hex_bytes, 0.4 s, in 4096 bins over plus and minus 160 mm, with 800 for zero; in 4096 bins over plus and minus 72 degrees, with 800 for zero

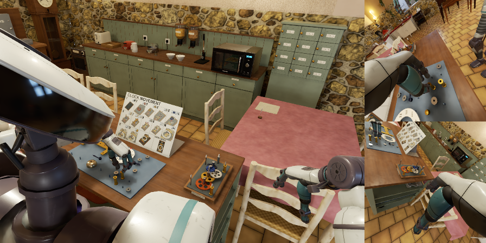R 384 586 511, 0 100 0, -21 0 98, 119, tips 21 -14 152, 30 130 154, 6 130 155. L -273 752 829, 1 100 0, -95 1 33, 19, tips 21 -38 153, 34 -77 155, 9 -77 155. Base. Camera 837, 2 50 86, 100 -3 0

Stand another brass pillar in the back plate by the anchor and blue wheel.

8008008008008008000008008008008008008008008008007FE82A8647FD809805D73800800800800800800800800800800800800
